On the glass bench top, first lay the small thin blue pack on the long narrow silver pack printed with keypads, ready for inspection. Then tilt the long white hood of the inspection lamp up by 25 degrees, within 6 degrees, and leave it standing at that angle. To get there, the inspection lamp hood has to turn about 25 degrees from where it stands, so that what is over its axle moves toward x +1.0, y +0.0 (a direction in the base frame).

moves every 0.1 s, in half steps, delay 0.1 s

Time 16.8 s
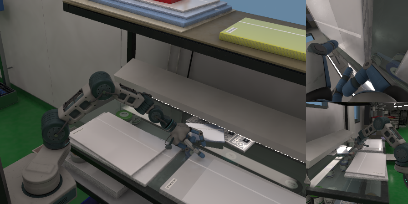C529 R564724547580558483498531595160t500423657i476500598m500606651r469500658e454648546

R504502557505506496500m500504497
R508498556505506496500
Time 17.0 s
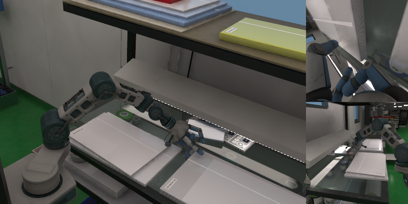C529 R564724553580557482501529596160t500423657i476500598m500608649r469500658e454650549

R511490552505506496500m500501500
R514484551505506496500m500498502
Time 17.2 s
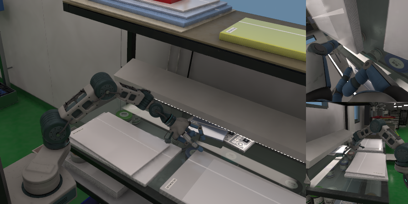C529 R565723558581556481503527596160t500423657i476500598m500609649r469500658e455652553

R516486550505506496500m500496503
R519494551505506496500m500496503
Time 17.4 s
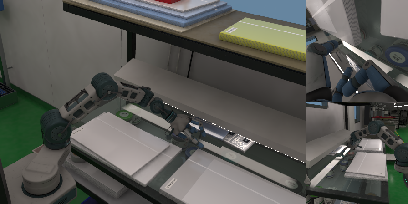C529 R567721564581555480506526596160t500423657i476500598m500607651r469500658e456655556

R521500546m500497502
R518500536501502497500m500499501
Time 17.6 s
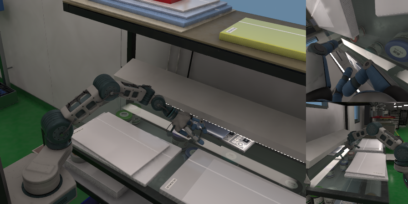C529 R569721569581555480508524597160t500423657i476500598m500605652r469500658e457658559

R500496509502500499500m500501499
R478490486505498498500m500504497e474476486
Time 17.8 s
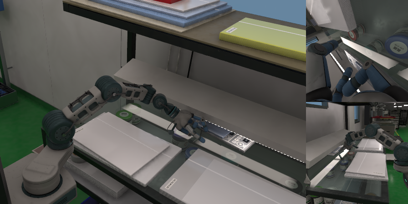C529 R570721571581555480508524597160t500423657i476500598m500604652r469500658e458659559

R460486474514492496500m500503498e452456467
R448486473520488495500m500501499
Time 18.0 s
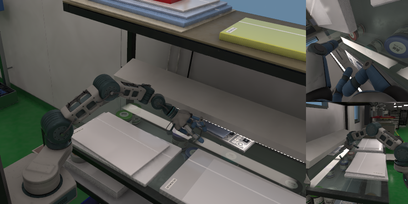C529 R566720568583554484506520598160t500423657i476500598m500607651r469500658e453654556

R447488476524484496500
R451490483524484496500
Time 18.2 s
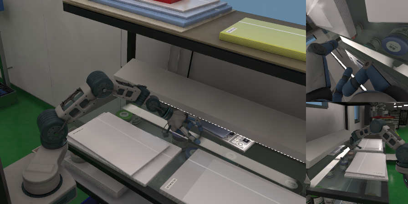C529 R560718566584553493501511599160t500423657i476500598m500607651r469500658e447648551

R464494488521488497500
R474496492514492498500
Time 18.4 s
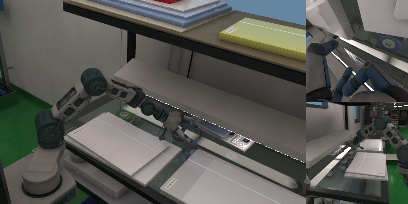C529 R555717565585552503496502600160t500423657i476500598m500606651r469500658e443644547

R487498495
hold
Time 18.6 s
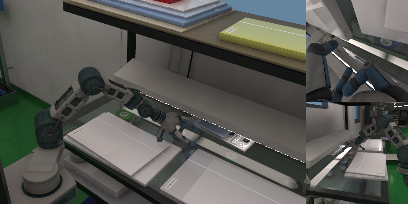C529 R554717564586551504495500600160t500423657i476500598m500606651r469500658e442643545

hold
hold
hold
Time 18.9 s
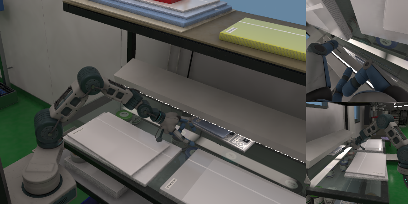C529 R554717564586552504495500600160t500423657i476500598m500606651r469500658e442643545

R512500517
R526500534
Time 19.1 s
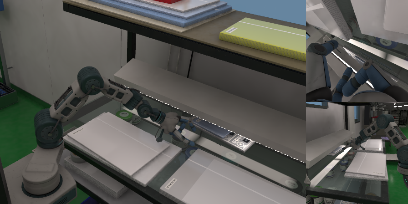C529 R555717565586552504495500600160t500423657i476500598m500606651r469500658e443643546

R533496544
R531492543
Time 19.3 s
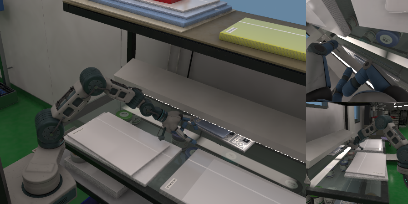C529 R560717571585552504495500600160t500423657i476500598m500606651r469500658e445646548

R522480529
R512474517
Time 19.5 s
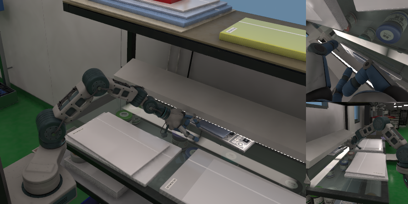C529 R561716574585552504495501600160t500423657i476500598m500606651r469500658e447647550

R504468505500500500500
R502462504498500501500
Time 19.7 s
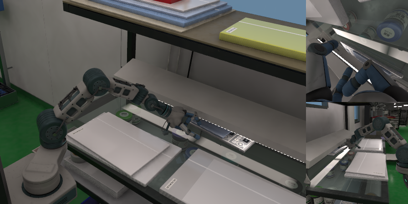C529 R561714574585553503494502600160t500423657i476500598m500604652r469500658e447646550

R503456501499500503500m500503498
R501458502500502504500m500506497
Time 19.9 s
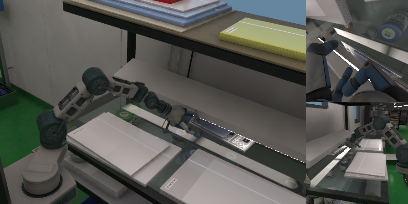C529 R561712574584555502493506600158t500423657i476500598m500600654r469500658e446645550

R501454497501504502500m500509495
R501452497502504504500m500511493
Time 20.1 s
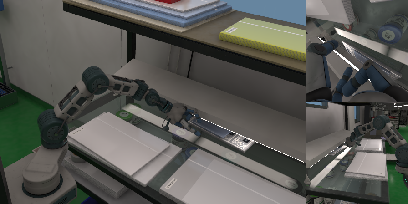C529 R561709573582557499493511599159t500423657i476500598m500601654r469500658e446644550

R502454499502504504500m500512493
R501454502503504503500m500512493
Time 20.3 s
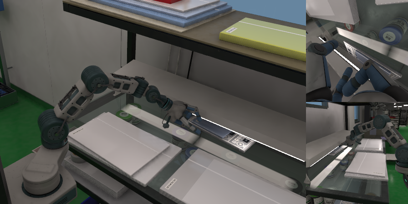C529 R560707572581558498493514599160t500423657i476500598m500602653r469500658e445643550

R500454504503504503500m500512493
R501456506504504505500m500512493
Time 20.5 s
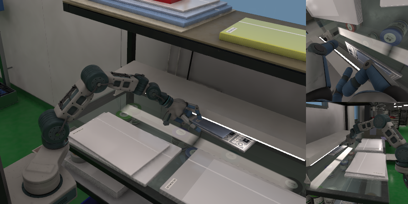C529 R560704571580560496493517598160t500423657i476500598m500604652r469500658e445642550

R501456508504504505500m500512492
R501458508505504502500m500511493
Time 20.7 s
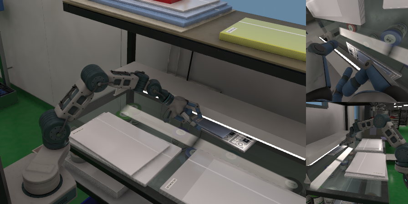C529 R560701571578562494492520598160t500423657i476500598m500605652r469500658e445642550

R502466510507504501500m500509494
Rm500510493
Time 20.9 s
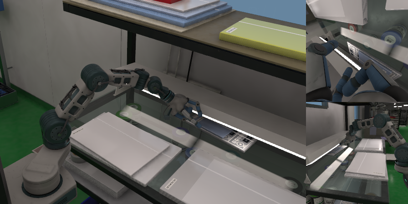C529 R560699571577563492492522597160t500423657i476500598m500604652r469500658e446642550

Rm500509494
Rm500511493
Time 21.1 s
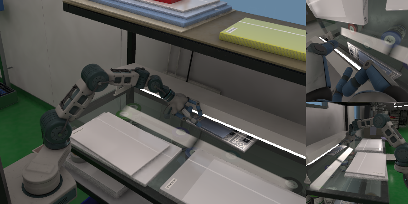C529 R560699571577563493492522597160t500423657i476500598m500604652r469500658e446642550

hold
R499492503t500502500i532500544m500467505r456500500
R490504493t500490500i598500561m500472506r444500500
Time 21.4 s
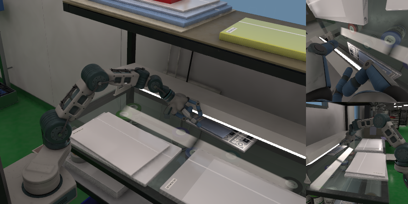C529 R560699571578563493492521597157t500423657i479500608m500600654r461500659e445641550

R474510472t500483500i603500553m500481507r445500498
R454512451507504501500i587500520m500505502r469500497
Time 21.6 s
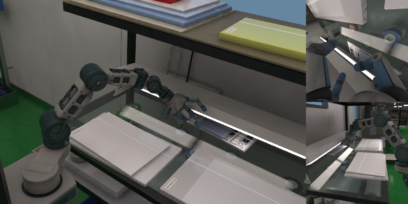C529 R557700569578562494493518598147t500414658i546500661m500579658r420500660e443640549

R443488442508504503500i546500497m500513499
R437464443509506505500i522500495m500511498
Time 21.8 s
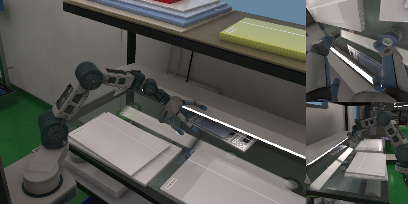C529 R551699563578562495494516599160t500407657i584500661m500587659r408500658e437636545

R440452446510510508500
R444446453513512509500m500503499
